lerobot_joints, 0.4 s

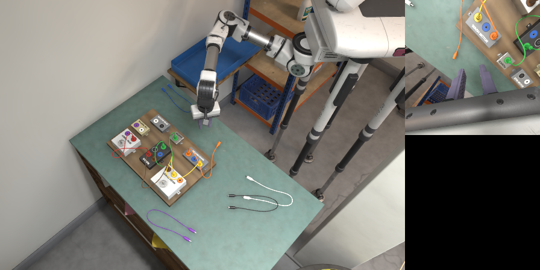R joints 30 105 -89 109 -75 84 -21, 664 211 199, 0 3 -100, 99 17 1, 28. Torso joints 685. Base. Camera 741 1018 1385, -5 -54 -84, -100 5 2
{"j1.pos": 29.6, "j2.pos": 104.9, "j3.pos": -89.2, "j4.pos": 108.7, "j5.pos": -75.4, "j6.pos": 84.4, "j7.pos": -21.1, "grip.pos": 25, "t1.pos": 685.4, "forward.pos": 0.0, "left.pos": 0.0, "turn_left.pos": 0.0}

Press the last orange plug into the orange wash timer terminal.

{"j1.pos": 24.9, "j2.pos": 107.0, "j3.pos": -93.9, "j4.pos": 115.5, "j5.pos": -73.5, "j6.pos": 91.0, "j7.pos": 13.1, "grip.pos": 25, "t1.pos": 686.5, "forward.pos": 0.0, "left.pos": -0.1, "turn_left.pos": 0.0}
